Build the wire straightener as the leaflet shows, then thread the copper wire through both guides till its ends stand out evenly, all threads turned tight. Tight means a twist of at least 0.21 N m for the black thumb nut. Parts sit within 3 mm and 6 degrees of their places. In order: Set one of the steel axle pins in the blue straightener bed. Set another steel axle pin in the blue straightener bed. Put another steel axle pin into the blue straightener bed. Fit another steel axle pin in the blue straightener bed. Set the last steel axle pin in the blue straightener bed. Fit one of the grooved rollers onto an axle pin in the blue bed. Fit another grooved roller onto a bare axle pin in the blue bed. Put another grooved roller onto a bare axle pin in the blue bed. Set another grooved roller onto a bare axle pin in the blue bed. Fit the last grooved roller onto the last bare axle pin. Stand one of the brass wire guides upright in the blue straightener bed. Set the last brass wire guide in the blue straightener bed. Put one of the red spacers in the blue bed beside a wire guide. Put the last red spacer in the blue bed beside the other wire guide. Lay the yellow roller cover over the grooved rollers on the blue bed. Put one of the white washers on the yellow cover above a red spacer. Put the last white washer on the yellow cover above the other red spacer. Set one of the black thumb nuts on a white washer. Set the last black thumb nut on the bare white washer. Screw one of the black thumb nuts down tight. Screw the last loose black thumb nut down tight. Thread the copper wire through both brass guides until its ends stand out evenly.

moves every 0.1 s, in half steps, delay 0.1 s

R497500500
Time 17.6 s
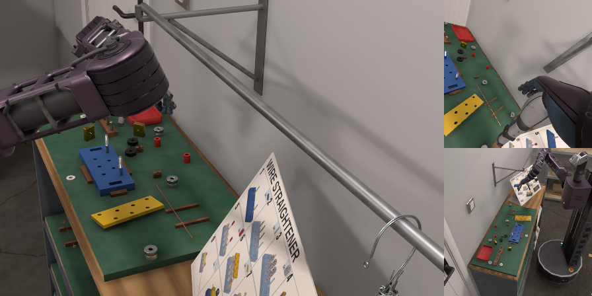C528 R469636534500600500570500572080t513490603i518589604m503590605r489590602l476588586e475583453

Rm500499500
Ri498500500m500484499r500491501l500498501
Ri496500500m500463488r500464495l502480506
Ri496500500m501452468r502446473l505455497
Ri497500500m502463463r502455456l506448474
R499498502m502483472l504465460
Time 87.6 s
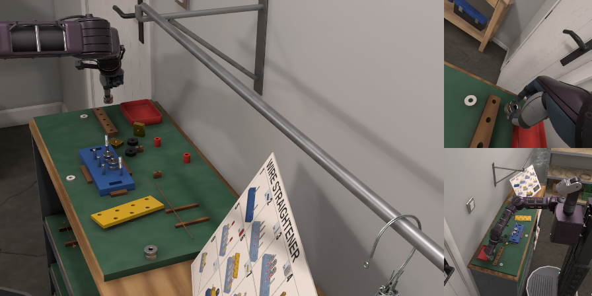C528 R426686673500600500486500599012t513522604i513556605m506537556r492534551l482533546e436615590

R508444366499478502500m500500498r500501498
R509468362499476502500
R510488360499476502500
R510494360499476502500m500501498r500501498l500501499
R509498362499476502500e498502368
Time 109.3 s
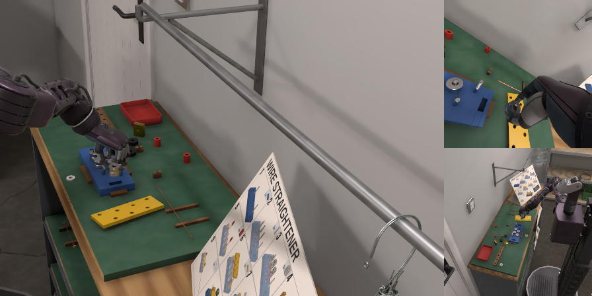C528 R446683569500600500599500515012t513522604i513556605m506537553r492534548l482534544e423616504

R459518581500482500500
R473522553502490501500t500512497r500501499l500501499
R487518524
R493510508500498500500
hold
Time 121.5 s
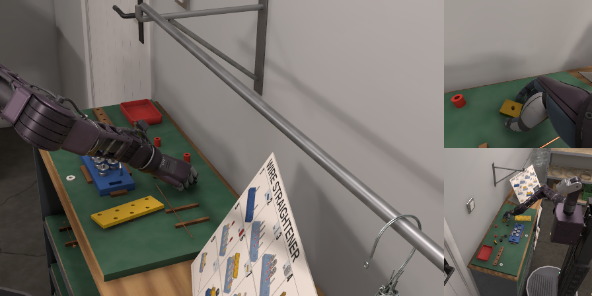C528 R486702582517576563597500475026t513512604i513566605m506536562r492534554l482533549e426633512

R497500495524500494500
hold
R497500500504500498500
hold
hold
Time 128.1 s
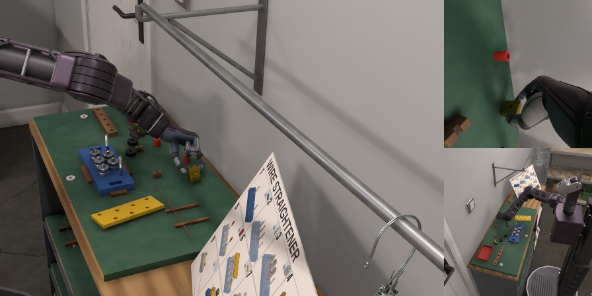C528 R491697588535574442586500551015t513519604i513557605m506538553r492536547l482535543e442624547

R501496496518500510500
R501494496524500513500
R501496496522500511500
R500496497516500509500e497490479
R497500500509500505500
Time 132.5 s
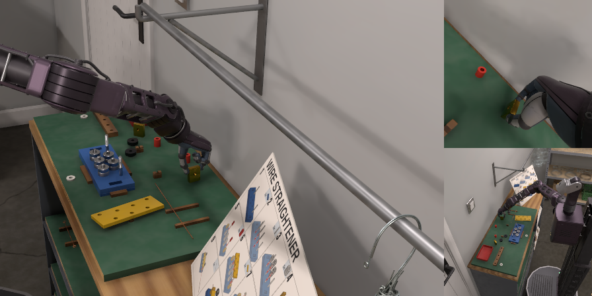C528 R492693586500600500586500551015t513519604i513557605m505537558r492534552l483533547e436618524

R414456481500504500500m500500497r500500498l500500498
R389476475500506500500
R372492471500508500500m500500498r500500498l500500498e454500434
R369496471500508500500m500500498r500500498l500501498e456498443
R375500473499506502500
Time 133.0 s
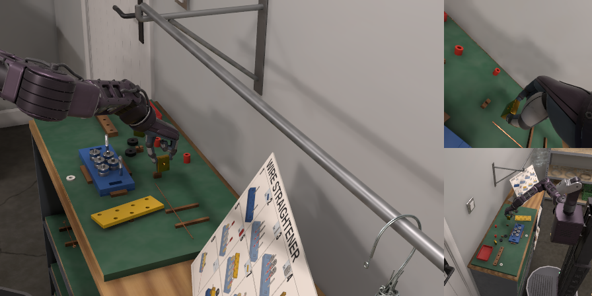C528 R468686580501600500589499546015t513519604i512557605m505537555r492534550l482533545e426616508

R391502476500506503500
R419508483m500501499r500501499l500501499
R448514489
R474514496
R490510499
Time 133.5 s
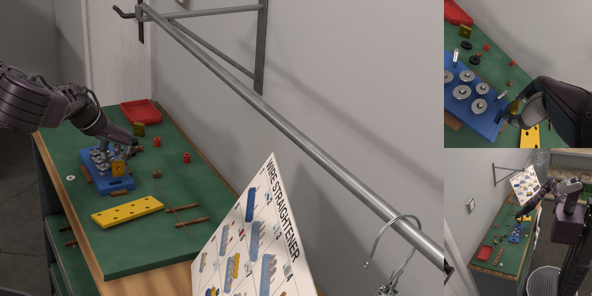C528 R447688575500600500590500543015t513519604i512557605m505538553r492535548l482535543e421617502

R499504502r499501499
R499502502
hold
hold
hold
R500502503500502500500
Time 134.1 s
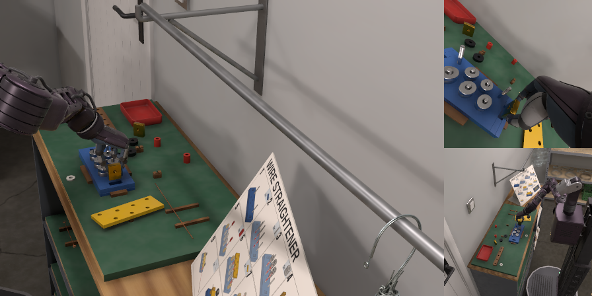C528 R447689575500600500590500543015t513519604i512557605m505538553r491535547l482535543e421618502

R500506503503504500500
R499510502
R499512502
R499512502
R499512502
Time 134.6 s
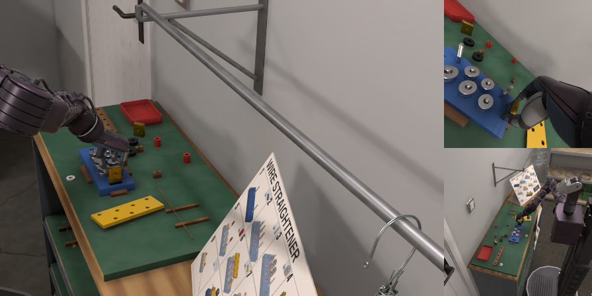C528 R447691575500600502591500542015t513519604i512557605m505538553r491535547l482535543e422619503

R499512502
R499512502
R499510502
R499508502
hold
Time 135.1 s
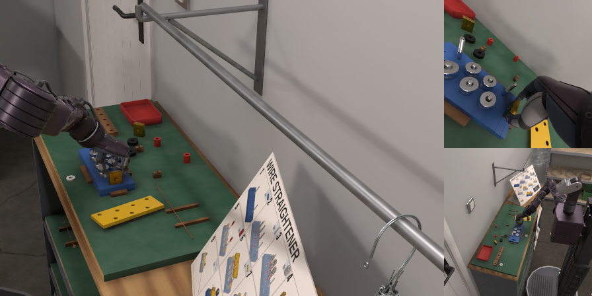C528 R447694575500600502591500542015t513520604i512557605m505538553r491535547l482535543e422620504

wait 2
R499500502t500506499i501494499
Rt500499500i500499500
Rt500498500i500502500
R499498502t500496500i500504500
R499484504500498500500t500496500i500504500
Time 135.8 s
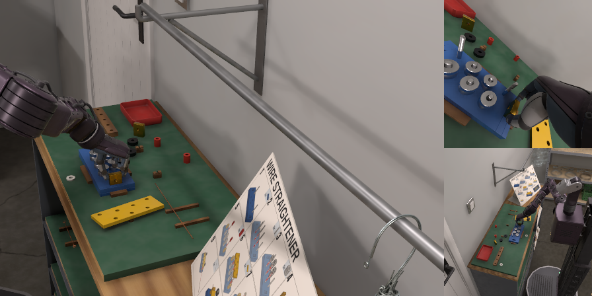C528 R447695575500600502591500542018t513518604i512559606m505538553r491535547l482535543e422620504

R499466510500496500500t500506500i500496500m500499510r501498508l501498507
R501442535500488500500t500506500
R506432566500480500500r500499507
R512446606500468500500t500501500e554486563
R515472629497458500500t500505499i501493498m500500499r500501500e570488596
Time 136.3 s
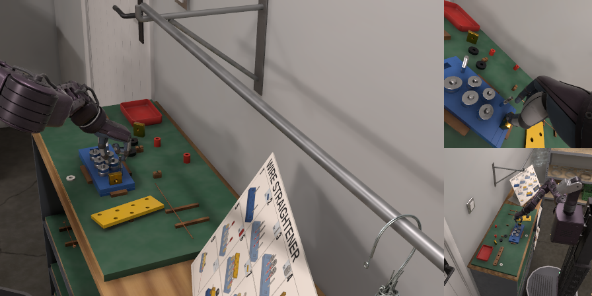C528 R448683584500600502586499551012t513521604i512556606m505537562r492533555l483533549e427617509

R516492646497454500500t500502500i500499500m499500500r500500501e573492617
R515498651498452499500t500503499i501496499m500500499r500501500e564490625
R513500649501452498500t501506499i501494499m500500498r500500498l500500499
R513498647501452498500t500500501i500502500m500500501r500500501l500500501
R512508638501456498500r500500501
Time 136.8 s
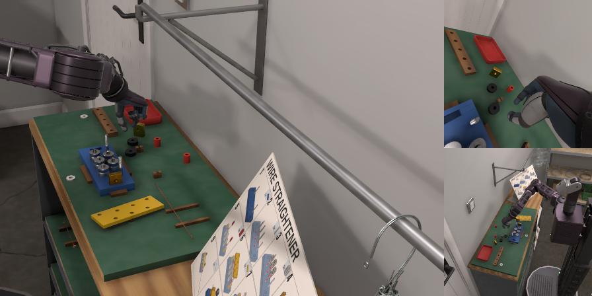C528 R451681620499600500559501581004t513526603i514550604m505537561r492534554l482533549e442614540

R513518628501460498500r500500501l500500501
R510528596501470498500t500498500
R506530561501480498500e499510562
R502524528501490498500e498508533
R501512508
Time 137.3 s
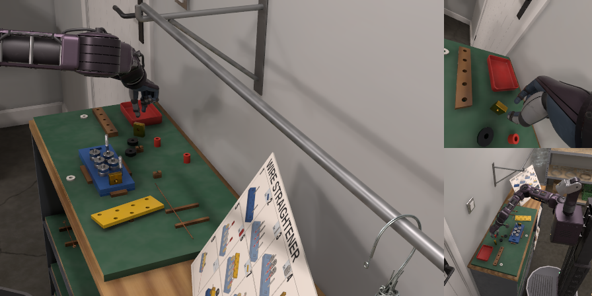C528 R454687644500600500535501594009t513523605i513555605m505537563r492534555l482533550e444615562

R498506499
R498500499
hold
hold
R493508502
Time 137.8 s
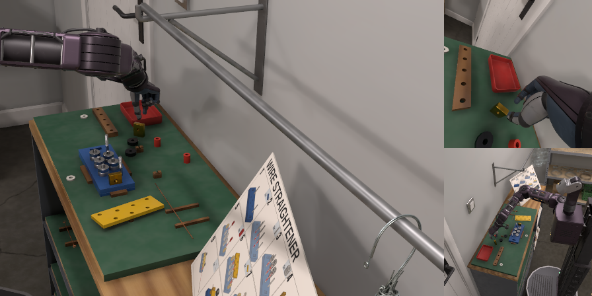C528 R454688645500600500535500594010t513523605i513555605m505537563r492534555l482533550e444616562

R489516504
R486520504500502500500
R488520505
R490524502
R496528502
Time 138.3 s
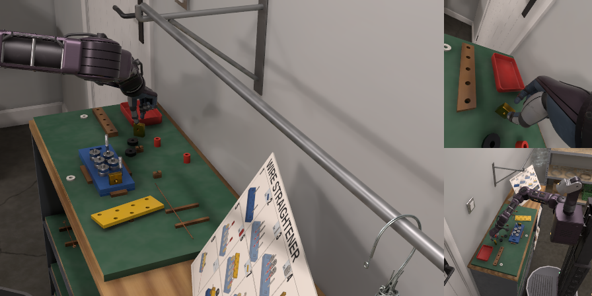C528 R452693645500600500536500593010t513523605i513555605m505537563r492534555l482533550e443620563

R497524500
R499514502
hold
hold
hold
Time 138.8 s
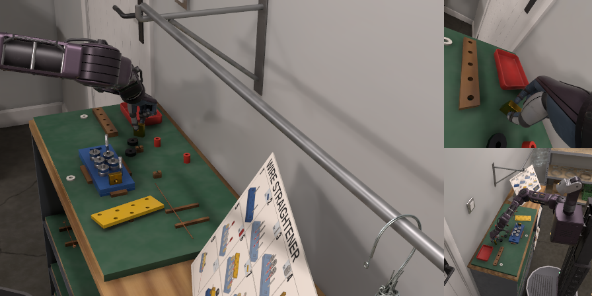C528 R452696645500600500536500593010t513523605i513555605m505537563r492534555l482533550e443623563

R497500500t500506500i500497500
hold
Ri500496500
Rt500505500i500496500
Rt500505500i500496500
Rt500501500i500499500
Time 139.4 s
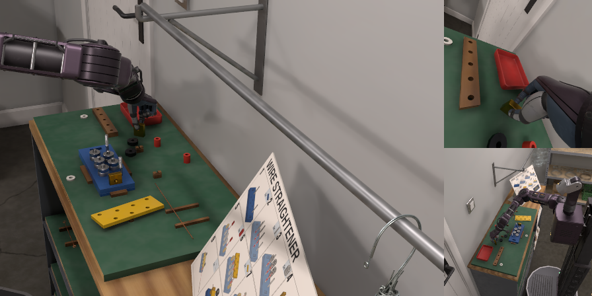C528 R452697645500600500536500593002t513529605i513551606m505537563r492534555l482533550e443623563

Rt501505498i501496498m500500499l500500499
R497498500t501509496i502491497m500500497r500500497l500500498
R496484499500498500500t501512495i502489496
R491466492500494500500t501511496m500500497l501500498
R475448473500480500500i501489496m500500497r500500498l501500498
R457444449500462500500r500500498e507438453
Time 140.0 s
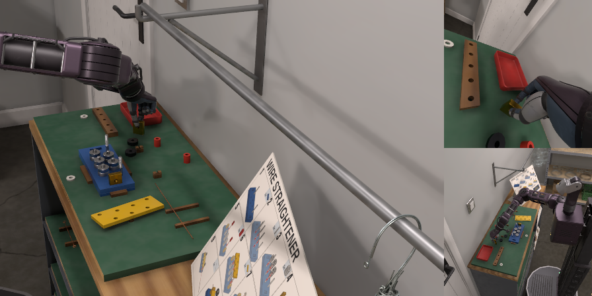C528 R451693644500600500533500594000t513531604i514550605m505537560r492534553l482533548e443619560

R435460422500440500500m500500497r500500498l500500498
R421480405500426500500r500500498l500500498
R415494400499422502500e491488416
R420500406499428502500m500500498r500500498l500500498e489512419
R437508429499444502500
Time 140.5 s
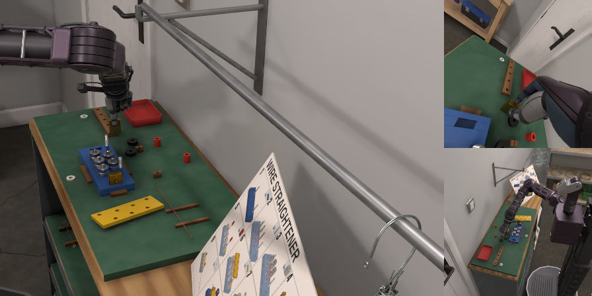C528 R433686621500600500474500596000t513531604i513550605m505537556r492534550l482533545e442610541

R459514456500464500500
R477512480499482502500m500500498r500501499l500501499
R490508494499492502500
R497504500
hold
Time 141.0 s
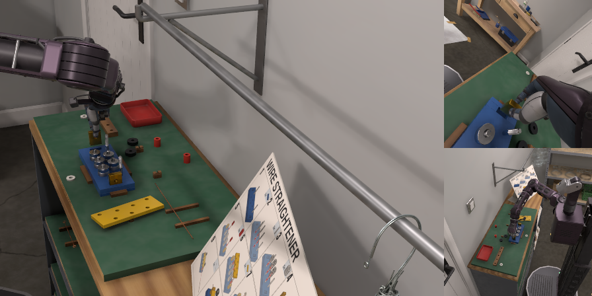C528 R428688615500600500457500590001t513531604i513550605m505537553r492535548l482534544e441613537

R499500502m500501499r499501499l500501499
hold
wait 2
R498500499503502500500
R500500497506504502500
R498502496507504504500
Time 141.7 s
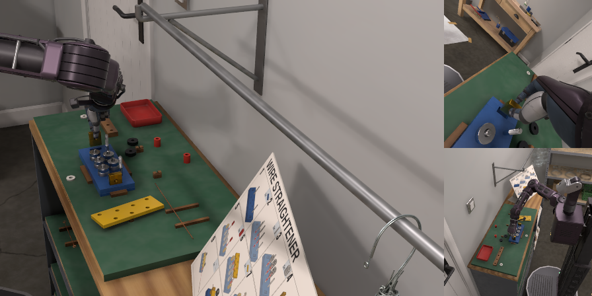C528 R428689615499600502458498591001t513531604i513550605m505538553r491535547l482535543e441614536

R500504497509504502500
R498508499
R498512499
R497514500
R499514502
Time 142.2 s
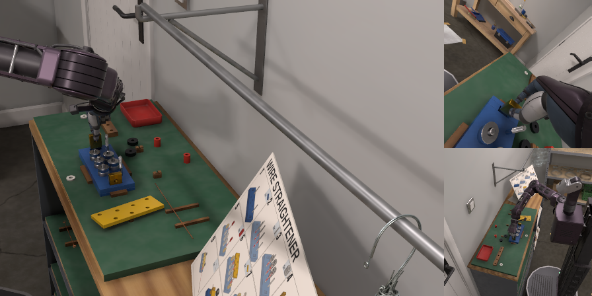C528 R428691615498600506460494591001t513531604i513550605m505538553r491535547l482535543e440617534

R499512502
R497510500
R497510500
R497508500
hold
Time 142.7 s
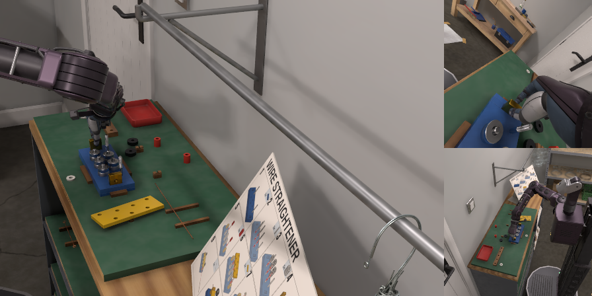C528 R428694615498600506460494591001t513531604i513550605m505538553r491535547l482535543e440618535

hold
hold
R499500502t501505498i501494498
Rt501500500i500499500
Rt500498500i500502500
R497498500t500497500i500503500
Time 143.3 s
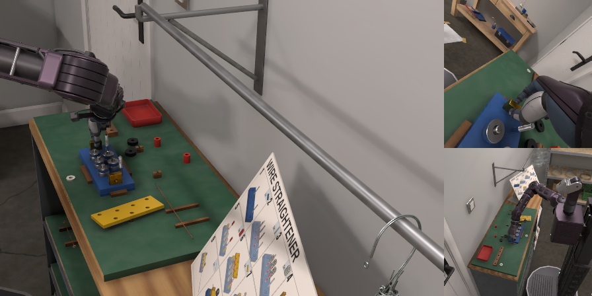C528 R428695615498600506460494591003t513529604i513551605m505538553r491535547l482535543e440619535

R497484500
R499468502
R506446505499502502500i500501500e499470492
R519438511497506503500t500495500i500503500m500500502r500499502l500500501e501464496
R548450524496512505500m500499506r500499505l500498505e505474512
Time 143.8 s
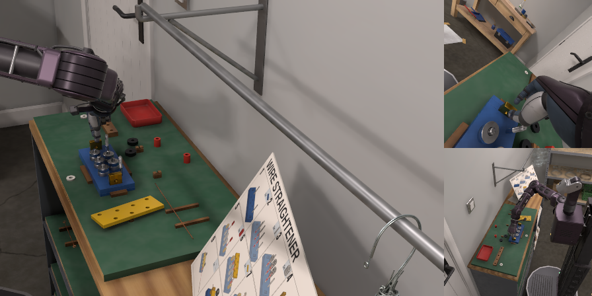C528 R429687615498600505461494592006t513527604i513554605m505538553r491535547l482535543e440613534

R578476536495518506500t500495500i500503500m500500505l500499504
R608492549492524509500m500499503l501498503
R622504555491528511500m500500502r500500502l501499502
R623518557492528509500r500500502l501499502e511534581
R613534550493526508500m500500502e505540586
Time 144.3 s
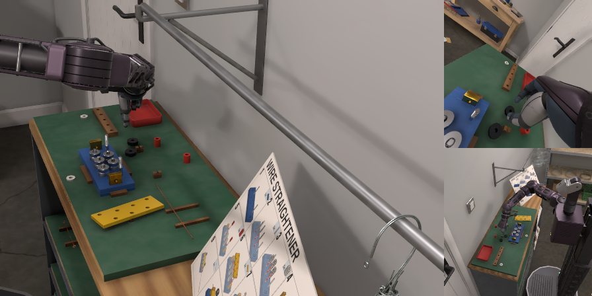C528 R455684627489599500481498598013t513521604i513557605m505537558r491534553l482533548e443617547

R582540537495520506500m500500502r500500502l500500501e500540577
R551536523497512503500l500500501e495534554
R523524510500506500500m500500502l500500501
R509512502i499500500m500500502
R500504500
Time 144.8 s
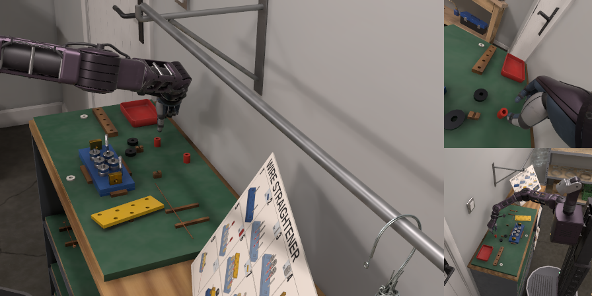C528 R468691632485599499491499600013t513521604i513557605m505537561r491534555l482532550e443624559

R497502500498500499500
Rm500500501
hold
hold
R492506501
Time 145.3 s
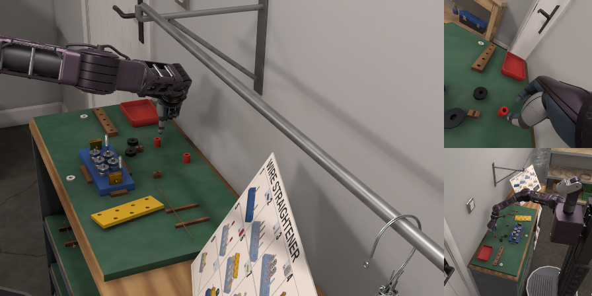C528 R468691632486599499491500600013t513521604i512558605m505537562r491534555l482532550e443624560

R486514501
R484520500
R484520500
R489524501
R494528500
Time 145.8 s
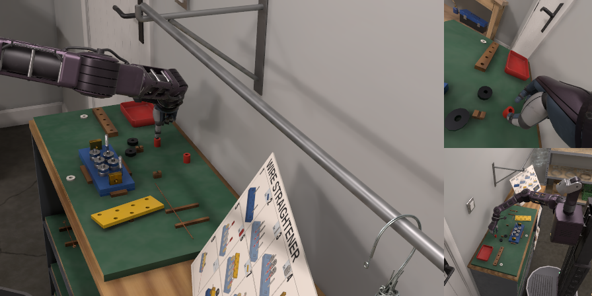C528 R465696632486599499491500600013t513521604i512558605m505537562r491534555l482532550e442627559

R497522500
R497514500
hold
hold
hold
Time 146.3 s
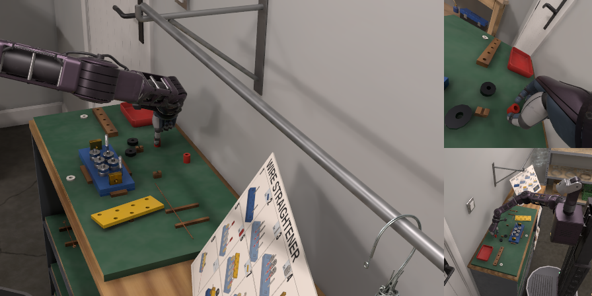C528 R465700632486599499491500600013t513521604i512558605m505537562r491534555l482532550e442629560

R497500500t500504500i500496500
hold
R499502502i500496500
R499500502t500503500i501496500
Rt500503500i501496500
Ri501496500
Rt500501499i500498499
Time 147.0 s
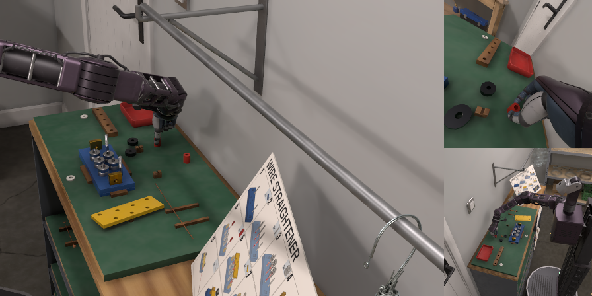C528 R465700632486599499491500600006t513525604i513553606m505537562r491534555l482532550e442630560

Rt500506498i500494498m500500498r500500498l500501499
Rm500500497l501500498
R497496500t501507498i501494498r500500498
R496484499t501506499m500500497r500500498l501500498
R490468494m500500497r500500498l501500498
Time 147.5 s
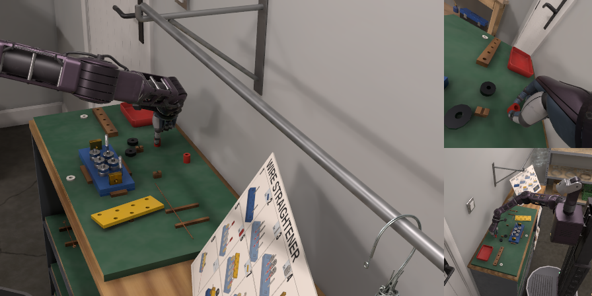C528 R465700632486599499491500600005t513526604i513551605m505537560r491534553l482533548e442629560

R473442482498496499500r500500498e508448457
R449420467500492500500m500500497r500500498l500500498e510430437
R421412447500486500500
R402422433500484500500m500500498r500501498
R396448431500482500500
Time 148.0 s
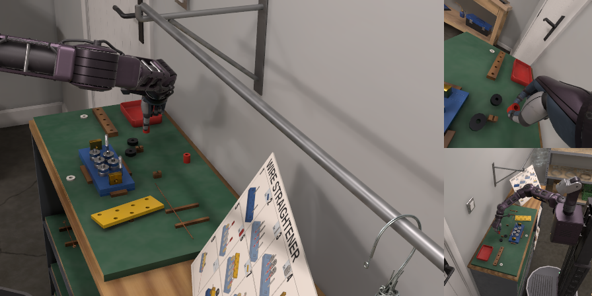C528 R454683624487599498485500599005t513526604i513551605m505537556r492534550l482533545e443614543

R402472436500484503500e483472425
R426496451500486503500m500501499r500501499l500501499e486488448
R452510469499492502500
R475516486
R488510495499498502500
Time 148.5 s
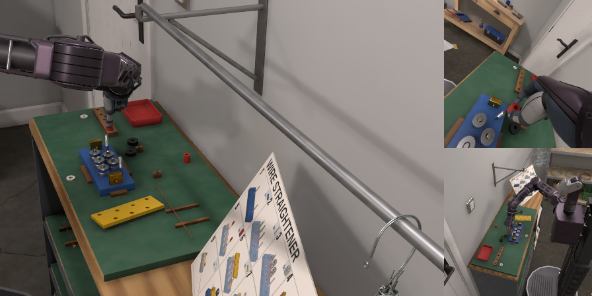C528 R436680611487599497475500597006t513526604i513551605m506538554r492536549l482534544e440611531

hold
R499500502
hold
R499500502
hold
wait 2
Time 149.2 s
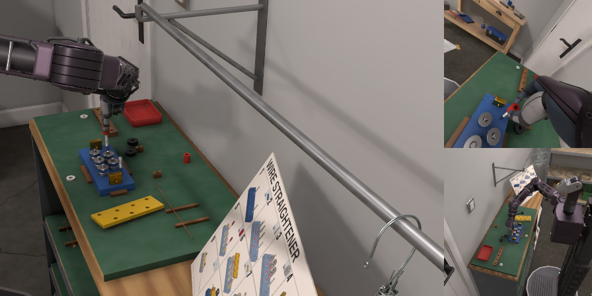C528 R436681611486599496474500597006t513526604i513551605m506538554r492536549l482534544e440611531

R497500500
R498502499500500497500
R498506499
R499508502
R499508502
R499506502
R497506500
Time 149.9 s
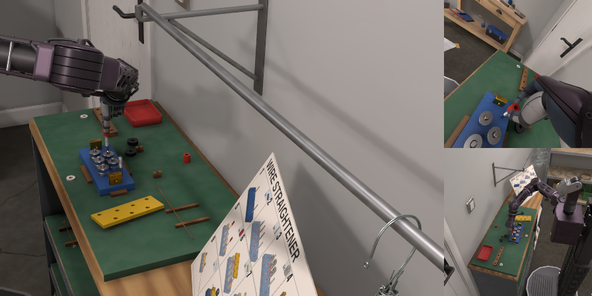C528 R436683611488599496474500597006t513526604i513551605m506538554r492536549l482534544e440612531

R497506500
R497504500
hold
hold
R499506502
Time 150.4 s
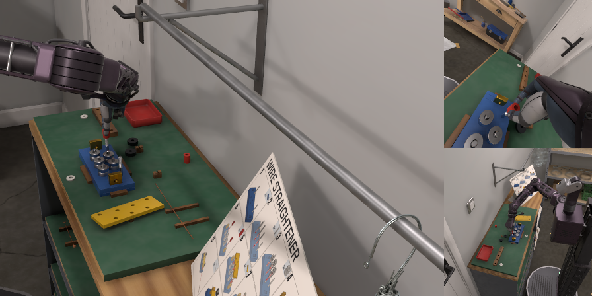C528 R436684611488599496474500597006t513526604i513552605m506538554r492536549l482534544e440612531

R499512502
R497524500
R497532500
R497540500
R499538502
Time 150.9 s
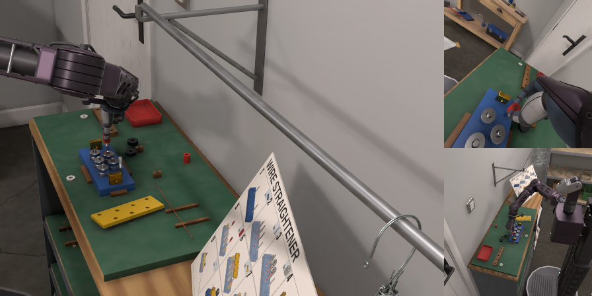C528 R436689611487599496474500597006t513526604i513552605m506538554r492536549l482534544e440616533

R499530502
R499518502
hold
R497502500
hold
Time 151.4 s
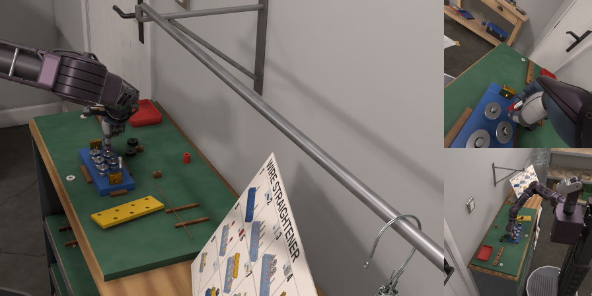C528 R436695611488599496474500597006t513526604i513552605m506538554r492536549l482534544e440619534

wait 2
Rt500503499i500497499
R499500502t500499500i500499500
Rt500498500i500502500e502494501
R497498500t500497500i500503500
R500484500i500503500
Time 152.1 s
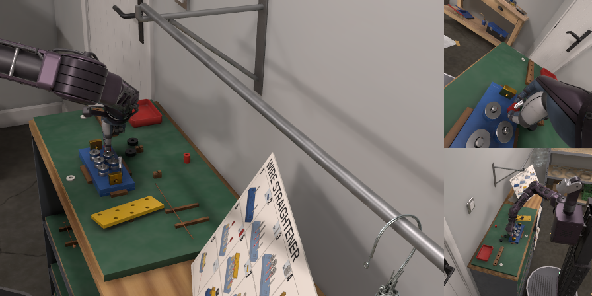C528 R436695611488599496474500597009t513524604i513554605m506538554r492536549l482534544e440618534

R506470500500506500500t500498500
R524466500500520500500t500498500i500502500m500499503r500500502l500500501
R544474498500538500500m500500505
R572486496500558500500m500500505r500498503l500499504
R592494495500574500500t500499500i500501500m500500502r500498503
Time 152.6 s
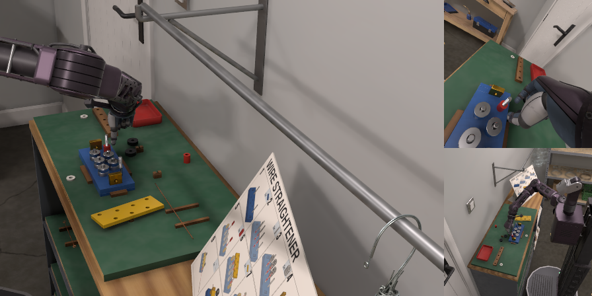C528 R447689610487599500504500600012t513522604i513557605m506538559r492535551l482533547e440613531

R605498496500582500500m500500502r500500503l500500503
R605498496500584500500r500501503
R605500496500584500500m500500502r500500502l501500501
R605500496501586498500l501500501
R602500496501582498500r500499501
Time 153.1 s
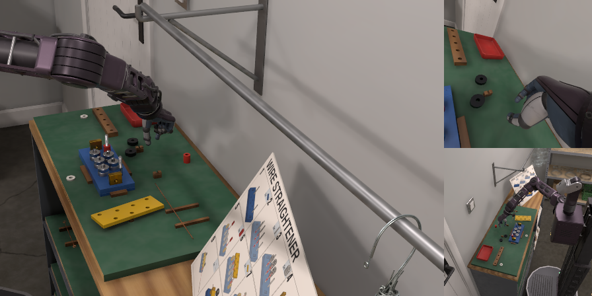C528 R471689609489599509564501577013t513521604i513558605m506537561r492534555l482533549e440611534

R592500495500576497500m500500501l500500501e501548511
R568506498498556499500
R544514498498538499500
R520514501500518497500m500499501
R506508500
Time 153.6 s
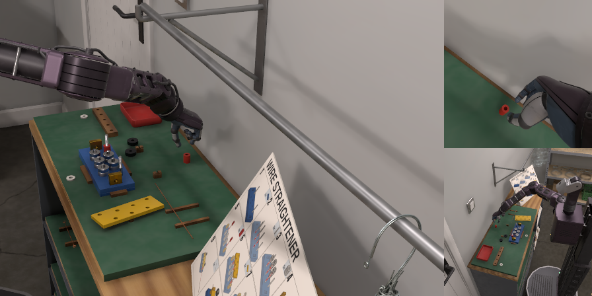C528 R487691609494599513590500543013t513521604i513558605m506537562r492534555l482533550e441619538

hold
R497500500500500500500
hold
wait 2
R496506507
R495514512
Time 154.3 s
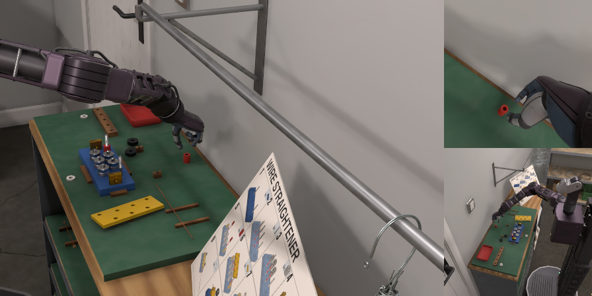C528 R487692609494599513591500542013t513521604i513558605m506536562r492534555l482533550e441620538

R495518515
R497520513
R498524509
R497526503
R498522499
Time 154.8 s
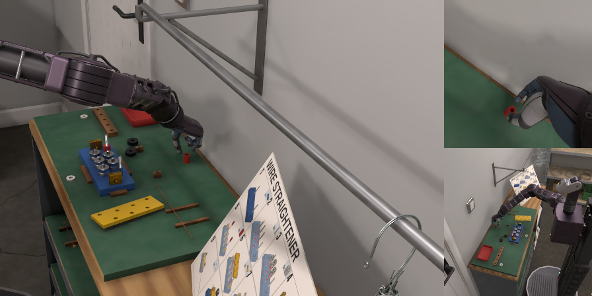C528 R487698611494599513591500542013t513521604i513558605m506536562r492534555l482533550e441623541

R497514500
hold
hold
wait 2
Rt500504500i500497500
R499500502
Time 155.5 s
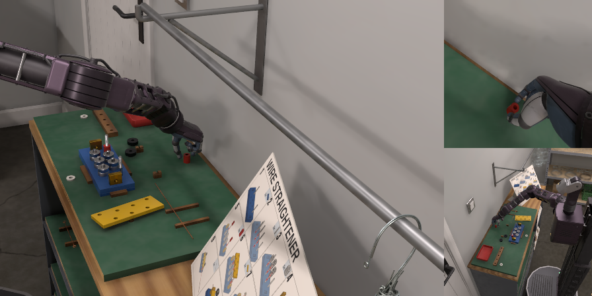C528 R486700611494599513591500542012t513522604i513557605m506536562r492534555l482533550e441625542

Ri500497500
Rt500503500i500496500
Rt500503500
Ri500496500
Rt500501500i500499500
